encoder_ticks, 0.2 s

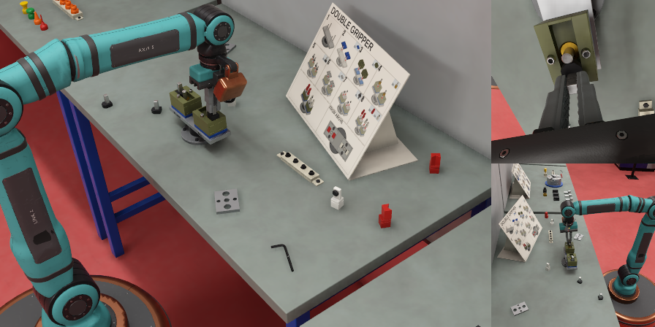R joints 0 -7 104 0 90 90, 561 0 130, -12 0 -99, 99 0 -12, 10. Base. Camera -164 -1333 1119, 41 67 -62, 82 -57 -8
2048,1970,3229,2048,3067,3074,10,0,0,2048

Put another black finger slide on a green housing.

2048,1946,3252,2048,3008,3074,0,0,0,2048
